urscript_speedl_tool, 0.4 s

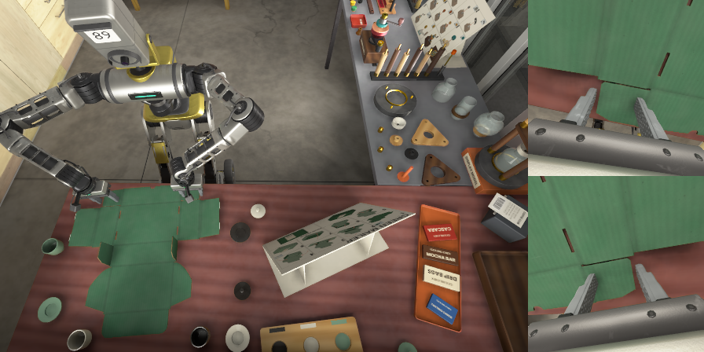R -654 998 422, 6 100 0, -99 6 -8, 60. L -314 999 447, -7 100 0, -99 -7 -7, 60. Base. Camera 1014, -2 89 46, 100 3 0

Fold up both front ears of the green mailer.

speedl(in_tool([0.000, -0.017, -0.007, 0.01, 0.00, 0.00]), a=5) # right
rq_move(115) # right
speedl(in_tool([-0.001, 0.017, -0.007, 0.00, 0.00, 0.00]), a=5) # left
rq_move(116) # left
set_base([0.000, 0.000, 0.000])
